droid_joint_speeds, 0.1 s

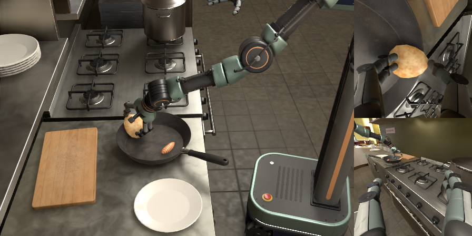R joints 1 41 63 129 -79 -24, 486 -351 205, 46 88 -13, 89 -45 10, 126, tips 0 -75 146, 12 74 147, -12 74 147. L joints 34 21 36 50 -48 121, 665 388 54, 54 -25 -81, 73 -34 59, 62, tips 0 40 145, 12 -39 146, -12 -40 147. Torso joints 804. Camera 194 1445 974, 22 -75 -62, -96 -27 -1

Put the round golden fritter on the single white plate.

[0.00, 0.00, 0.00, 0.00, 0.00, 0.00, 0.00, 0.000, 0.000, 0.000, 0.000, 0.000, 0.000, 0.000, 0.000, 0.000, -0.04, 0.00, 0.07, -0.01, -0.01, 0.03, 0.62, 0.000, -0.056, -0.010, 0.000, 0.045, -0.005, 0.000, 0.047, -0.005, 0.000]
